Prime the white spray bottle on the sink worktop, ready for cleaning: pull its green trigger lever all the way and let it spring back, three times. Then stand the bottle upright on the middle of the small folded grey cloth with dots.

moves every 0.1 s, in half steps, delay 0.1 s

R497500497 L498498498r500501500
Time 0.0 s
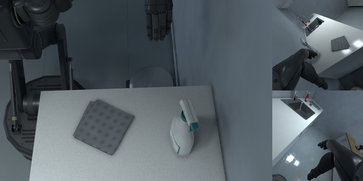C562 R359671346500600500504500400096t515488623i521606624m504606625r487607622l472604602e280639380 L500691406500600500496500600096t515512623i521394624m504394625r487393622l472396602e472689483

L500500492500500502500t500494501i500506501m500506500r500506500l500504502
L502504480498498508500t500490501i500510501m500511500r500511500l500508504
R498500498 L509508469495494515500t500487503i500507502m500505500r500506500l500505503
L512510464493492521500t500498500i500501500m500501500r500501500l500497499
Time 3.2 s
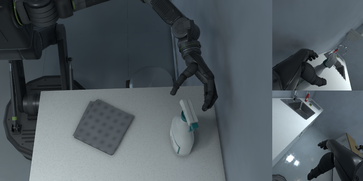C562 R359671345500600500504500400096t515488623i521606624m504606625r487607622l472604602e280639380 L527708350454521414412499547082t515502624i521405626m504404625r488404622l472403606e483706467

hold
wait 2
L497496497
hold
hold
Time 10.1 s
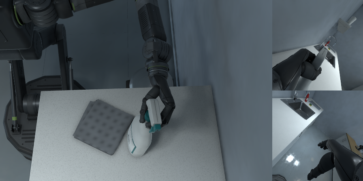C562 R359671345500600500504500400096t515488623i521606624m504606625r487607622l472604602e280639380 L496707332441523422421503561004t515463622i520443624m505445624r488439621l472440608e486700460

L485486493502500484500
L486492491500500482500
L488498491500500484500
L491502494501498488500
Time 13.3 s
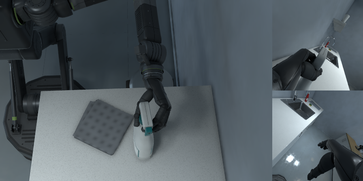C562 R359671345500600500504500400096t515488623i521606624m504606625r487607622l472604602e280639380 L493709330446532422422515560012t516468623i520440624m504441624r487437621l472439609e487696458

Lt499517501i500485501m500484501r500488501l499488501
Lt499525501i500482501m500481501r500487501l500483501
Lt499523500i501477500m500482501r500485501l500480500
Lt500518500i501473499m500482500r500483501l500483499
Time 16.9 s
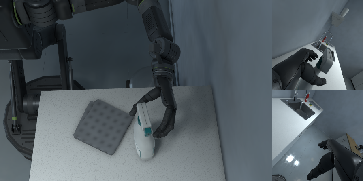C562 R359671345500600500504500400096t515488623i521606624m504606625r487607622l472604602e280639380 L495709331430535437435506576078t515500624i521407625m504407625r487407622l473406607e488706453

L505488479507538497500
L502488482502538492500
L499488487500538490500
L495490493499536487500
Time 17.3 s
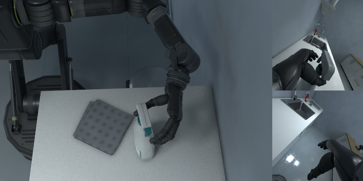C562 R359671345500600500504500400096t515488623i521606624m504606625r487607622l472604602e280639380 L496707328417540461460506592078t515500624i521407625m504407625r487407622l473406607e491704439

L493490494499536487500
L493488494496534489500
L493490494496530489500
L495492497497518493500
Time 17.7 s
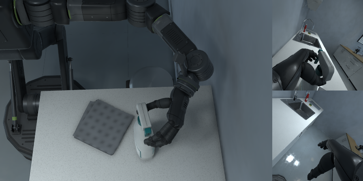C562 R359671345500600500504500400096t515488623i521606624m504606625r487607622l472604602e280639380 L495706328414545478480510597078t515500624i521407625m504407625r487407622l473406607e491701427

hold
hold
L498498502
hold
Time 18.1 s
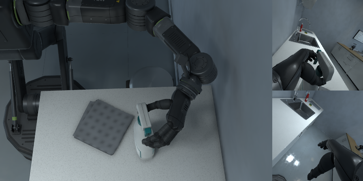C562 R359671345500600500504500400096t515488623i521606624m504606625r487607622l472604602e280639380 L495706328414546480483511598078t515500624i521407625m504407625r487407622l473406607e491701425

L498498502t500494500i500506500m500505500r500505500l500505502
Lt500488500i500511500m500511500r500510500l500511502
L497498503500500498500t500488500i500512500m500512500r500511500l500512501
L497498503t500489500i500512500m500512500r500511500l500511500
L497498503t500502500i500504500m500512500r500512500l499510500
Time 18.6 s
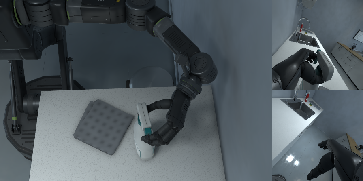C562 R359671345500600500504500400096t515488623i521606624m504606625r487607622l472604602e280639380 L495706329414547480483511598058t515491624i521418626m504419626r487419622l473420609e491701425

L497498505t501494500m500501500r500505500l500501500
L496498507t501476497i499510499m500503498
L498500510t503459491i499518497m500507497
L498498508t503458489i499521496m500510497
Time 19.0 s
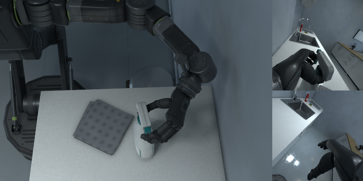C562 R359671345500600500504500400096t515488623i521606624m504606625r487607622l472604602e280639380 L494706329414547480484511598053t515488624i521419625m504421625r487424622l473421609e491701427

L497496505t503462488i500526494m500514497l499501500
Lt502467489i500527494m500515497r500506500l499507500
Lt502466488m500515497r500508500l500509500
L498496502t503464487i499523495m501512497
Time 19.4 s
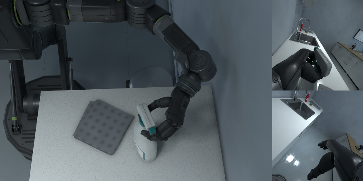C562 R359671345500600500504500400096t515488623i521606624m504606625r487607622l472604602e280639380 L494706330414547480483510598037t516479624i521426624m504428624r487427622l472425609e491701427

hold
Lt502464487i500520496m501510497
Lt502465488
Lt502467489i500519496m500507498
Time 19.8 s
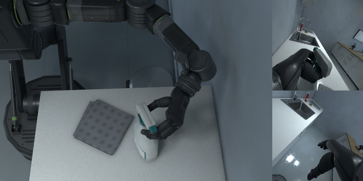C562 R359671345500600500504500400096t515488623i521606624m504606625r487607622l472604602e280639380 L494707330414547480483510598036t516479624i520426624m505430625r487432622l473430609e491701427

L498496502t501469490i500519497m500506498
L497494503t501470491i500518497
Lt501472491i500517497
Lt501473492
Lm500505498
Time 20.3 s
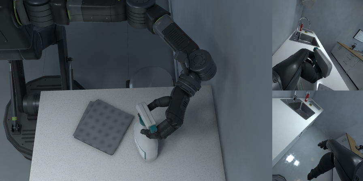C562 R359671345500600500504500400096t515488623i521606624m504606625r487607622l472604602e280639380 L494706331414547480483510598036t515479624i520426624m505430625r487432622l473430609e491701428

Lt501473492
Lt500480495i501512498m500504499
L498496500t500493499i500504500m500501500
Lt500501500i500499500m500499500r500499500l500499500
Lr500498500l500498500
L498498500t501498500i500501500m500499500r500497500l500497500
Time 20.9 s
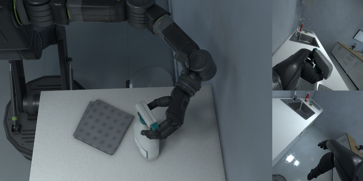C562 R359671345500600500504500400096t515488623i521606624m504606625r487607622l472604602e280639380 L494706330414547480483511598044t515485624i520423625m505428625r487431622l473429609e491701427

Lt500499500i500499500m500498500r500497500l500497500
Lt500503499i500496500m500494500r500493500l500493500
L496496499t500508499i500489500m500487500r500487500l500487500
L497496497t500515499i501482500m500484500r500482500l500483499
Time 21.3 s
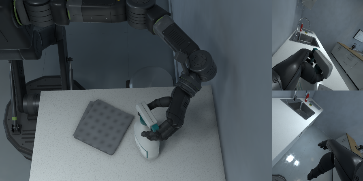C562 R359671345500600500504500400096t515488623i521606624m504606625r487607622l472604602e280639380 L495706330414547480483511598054t515488624i520417625m505421625r487422622l473420610e491701427

L499496496t500511500i501481499m500487500r500485499l500486498
L499496496i502485499
Lt500501501i502491499
L498494498
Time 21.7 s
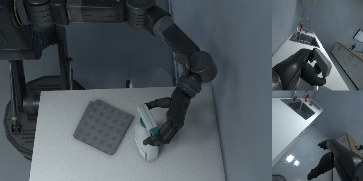C562 R359671345500600500504500400096t515488623i521606624m504606625r487607622l472604602e280639380 L495706329414547480483510598081t515499624i521397624m504408625r487408621l473407608e491701426

Li502500500l499500500
Lt500499500i502502500
Li502503501
Li501503501
Li501503501
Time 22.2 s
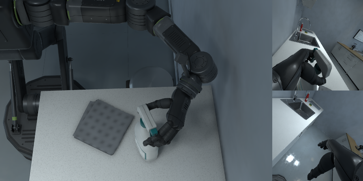C562 R359671345500600500504500400096t515488623i521606624m504606625r487607622l472604602e280639380 L495706329414547480483510598079t515498625i521399625m504408625r487407621l472408608e491701426

L498496500500496502500t500502500i501502500m500499500r500499500l500497499
L502498500499486506500
L506498501496476507500
L507496504496472509500
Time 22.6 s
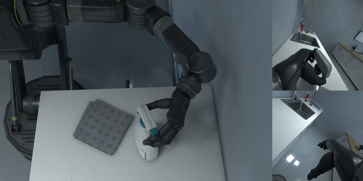C562 R359671345500600500504500400096t515488623i521606624m504606625r487607622l472604602e280639380 L495706328414544475477510597080t515500624i522402625m504407625r487407621l473406607e491702430

L505498503496472509500i499501500
L506498501498474510500i499503500
L504498499499480506500i499504500
Li499504500
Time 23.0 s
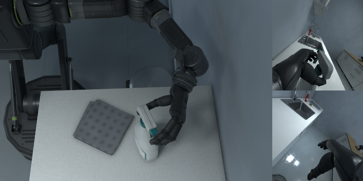C562 R359671345500600500504500400096t515488623i521606624m504606625r487607622l472604602e280639380 L497706328417538458459511591080t514500624i522404625m504407625r487407621l472405607e491704438

Lt501499500
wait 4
L496498499t502499500
hold
hold
L496500499500504500500t500494500i500507500m500506500r501507500l500505502
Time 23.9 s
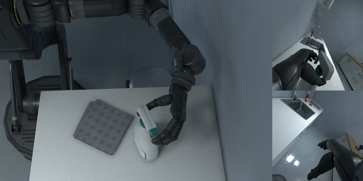C562 R359671345500600500504500400096t515488623i521606624m504606625r487607622l472604602e280639380 L497706328418538456457511590077t515500624i521407625m504407625r487407621l472405607e491704439

L496500499500506502500t500488500i500512500m500511500r501512500l500510502
L496500499500506502500t500487500i500513500m500512500r500513500l500511502
L496500501500504500500t500488500i500513500m499512500r500512500l500511500
Lt500501500i500499500m499512500r500512500l500511500
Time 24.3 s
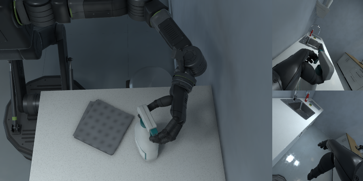C562 R359671345500600500504500400096t515488623i521606624m504606625r487607622l472604602e280639380 L497706328416537459460511591058t515491624i521416625m504418625r488419621l473417610e491704437

L497498505t501485499i500507500m500502500r500501500l500502500
L497498505t501469494i500514498m501503498
L497498505t503456488i499522496m501507497
L497498503500500500500t502461489i499523496m500509497
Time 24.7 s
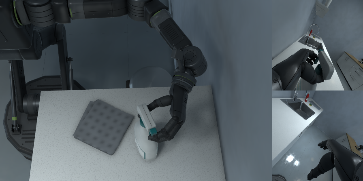C562 R359671345500600500504500400096t515488623i521606624m504606625r487607622l472604602e280639380 L497706329416537460461510591049t516484624i521417625m504421625r488423621l473421610e491704438

L495496503t502465489i500530494m500513498r500503500l500503500
Lt502468489i500532493r500506500l500506500
Lt502467489r500506500
Lt503466488
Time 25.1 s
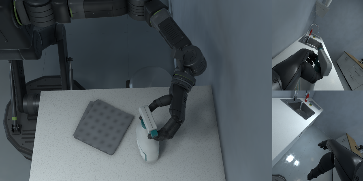C562 R359671345500600500504500400096t515488623i521606624m504606625r487607622l472604602e280639380 L497706329416537460461510591042t515479624i520418625m504425625r488427621l473425610e491704438

hold
hold
L498496500t501482496i500516498m500505499
Lt499500500i500501500m500501500
L498496500t500501500i500499500m500499500r500499500l500499500
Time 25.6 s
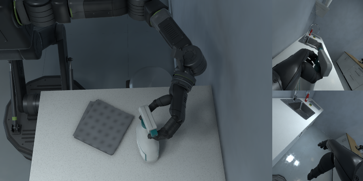C562 R359671345500600500504500400096t515488623i521606624m504606625r487607622l472604602e280639380 L497706329416537460461510591044t515481624i520417625m504425625r488429621l473426610e491704438

Lt500501500i500498500m500498500r500497500l500498500
L498498500t500498499i500499500m500501499l500497500
Lt500497499i500499500m501502499r500496500l500496500
L498498498t500505500i500494500m501497499r500488500l500489500
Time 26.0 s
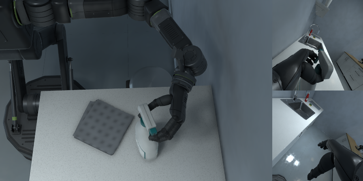C562 R359671345500600500504500400096t515488623i521606624m504606625r487607622l472604602e280639380 L497706329416537460461510591058t515488624i521413625m503417626r488426621l473423610e491704438

L499498496t500511500i500488500m501491499r500484500l500487499
L499496496t500514500i500488500m501488499r500485500l500489498
L499496496t500512500i500496500m500492500
L499496496t500508500i500502500m500498500
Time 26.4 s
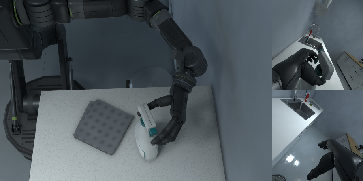C562 R359671345500600500504500400096t515488623i521606624m504606625r487607622l472604602e280639380 L497706328416537460461510591083t515501624i521401625m504406625r487408621l473409608e491704437

L499498496i500505500l500499500
Lt501500500i500504500
L498498500t501498500i500503500m500501500
Lt501496500i500502500l500498500
Lt501496500
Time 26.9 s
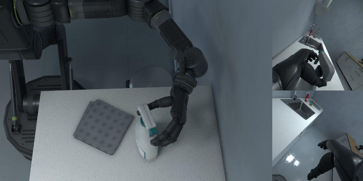C562 R359671345500600500504500400096t515488623i521606624m504606625r487607622l472604602e280639380 L497706328416537460461511591079t515502624i521407625m504407625r487407621l473407608e491703436

Lt501496500
L498496502500502500500t500494500i500505500m500506500r500506500l500504501
L498496502500506500500t500489500i500511500m500511500r500512500l499509501
L498496502500508500500t500486500i500512500m500512500r500512500l499505501
L500496502502508500500t500493500i500502500m500501500r500504500l499503499
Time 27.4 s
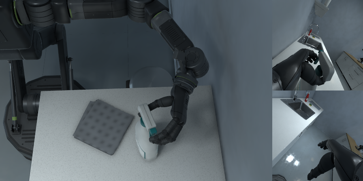C562 R359671345500600500504500400096t515488623i521606624m504606625r487607622l472604602e280639380 L497706328415537462464511592060t515492624i521417625m504417625r487418621l473416610e491703435

L497496503t501481499i500507500m500502500r500502500l500502499
L497498503t502466494i500516498m500506499
L497498505t504459490i500522497m500510498r500501500l500501500
Lt503464491i500523496
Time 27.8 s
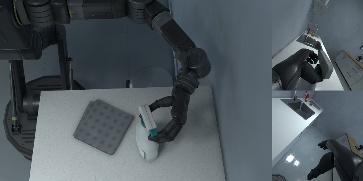C562 R359671345500600500504500400096t515488623i521606624m504606625r487607622l472604602e280639380 L497706329414537464465509593045t515479624i521416625m504422624r487420621l473418609e491703435

L497494503t503473492i500524496m500511498r500505500l500505500
L495494505t502482496i500520498m500507500r500507500l500508500
Lt501490498i500514499m500504500
Lt501494499i500512499m500501500
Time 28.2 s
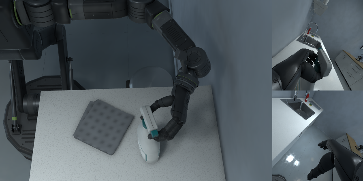C562 R359671345500600500504500400096t515488623i521606624m504606625r487607622l472604602e280639380 L497706329414537464465510593044t515480624i521417625m504424625r488426622l473425609e491703435

Lt501496499i500509499m500499500
Lt501496500i499508500
Lt502495500i499507500
Lt502495500m500501500
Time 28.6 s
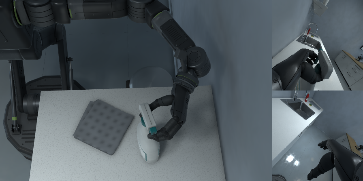C562 R359671345500600500504500400096t515488623i521606624m504606625r487607622l472604602e280639380 L497706329414537464465510593052t514486624i521417626m504420625r488426621l473425609e491703435

Lt502492500i499511499m500503500
Lt502487499i499514499m500505500
Lt503481497i499517498m500507499
Lt504468492i499523496m501509498
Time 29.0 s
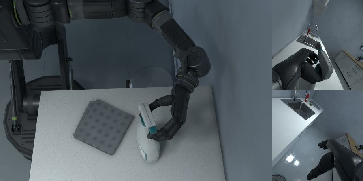C562 R359671345500600500504500400096t515488623i521606624m504606625r487607622l472604602e280639380 L497706329414537464465510593049t515485624i521418626m504423625r488426621l473425609e491703435

L495498503t505459487i499528494m501510497
hold
L497496503t504462487i499530493m500509498r500503500l500502500
L497496503
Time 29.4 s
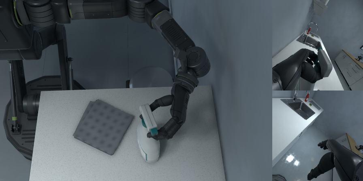C562 R359671345500600500504500400096t515488623i521606624m504606625r487607622l472604602e280639380 L497706330414537464465510593042t515479624i521420625m504426624r488428621l473426609e491703436

hold
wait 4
L497496503
hold
hold
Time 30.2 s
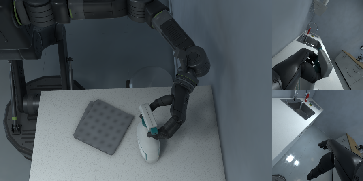C562 R359671345500600500504500400096t515488623i521606624m504606625r487607622l472604602e280639380 L497706330414537464465510593041t515479624i521420625m504426625r488429621l473427609e491703436

hold
Lt503471492i499523496m500507499
L498496500t501490498i500508499m500502499
Lt500501500i500499500m500499500r500499500l500499500
Lt500501500i500499500m500499500r500498500l500498500
Lt500499500i500499500m501500500r500497500l500497500
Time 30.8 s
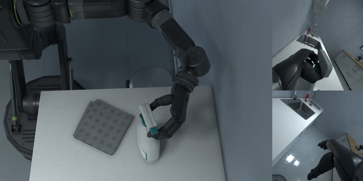C562 R359671345500600500504500400096t515488623i521606624m504606625r487607622l472604602e280639380 L497706330414537464465510593050t515484624i522416625m504422625r488429621l473427609e491703436

L498498500t501498499m500502499r500497500l500497500
Lt501501499i499497500m500499499r500493500l500493500
L498496498t500507500i499491500m501494499r500486500l500486500
L499494496t500513500i499486500m501487500r500484500l500484498
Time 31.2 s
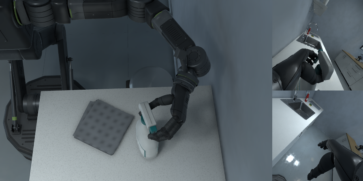C562 R359671345500600500504500400096t515488623i521606624m504606625r487607622l472604602e280639380 L497706330414537464465510593059t515489624i521413626m503417625r487423622l473420609e491703436

L499496496t500514500i500490500m501487500r500487500
L499496496t501511499i500498500m500494500
L499496496i500504500m500501500l500499500
L498496498i500505500l500501501
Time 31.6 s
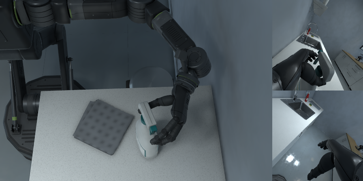C562 R359671345500600500504500400096t515488623i521606624m504606625r487607622l472604602e280639380 L497706329414537464465510593084t514503624i521403626m504405625r487407622l473406607e491703434

Lt502500500i500504500l499500500
hold
Lt502498501
Lt502497501
